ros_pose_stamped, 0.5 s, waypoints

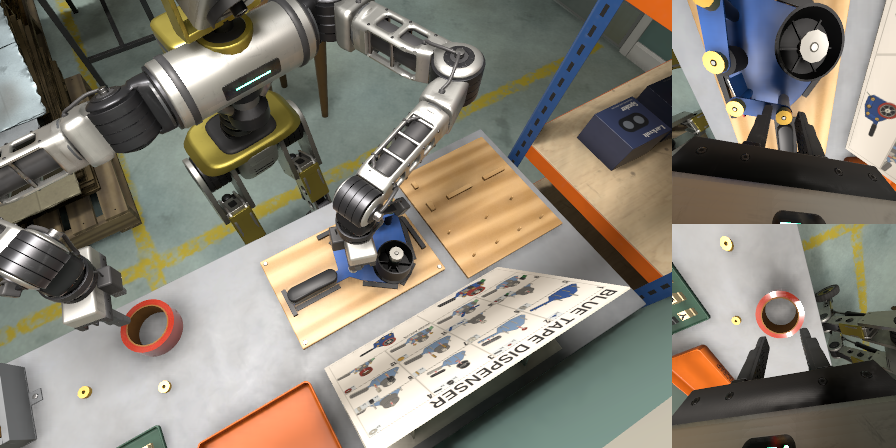R 264 -405 1004, 0 0 -100, -96 29 0, 44. L 421 -16 937, -1 -2 -100, 90 -43 0, 33. Base. Camera 653 -209 1659, -38 26 -89, 61 79 -3
right_pose: {position: {x: 0.2641, y: -0.4054, z: 1.0040}, orientation: {x: -0.597, y: 0.802, z: -0.001, w: 0.000}}
right_gripper: {position: 0.0441}
left_pose: {position: {x: 0.4212, y: -0.0156, z: 0.9372}, orientation: {x: 0.847, y: 0.532, z: -0.009, w: 0.007}}
left_gripper: {position: 0.0327}
base: {forward: 0.0000, left: 0.0000, turn_left: 0.000}

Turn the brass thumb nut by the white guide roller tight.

right_pose: {position: {x: 0.2642, y: -0.4056, z: 1.0046}, orientation: {x: -0.597, y: 0.803, z: -0.001, w: 0.000}}
left_pose: {position: {x: 0.4207, y: -0.0160, z: 0.9384}, orientation: {x: 0.442, y: 0.897, z: -0.013, w: 0.003}}
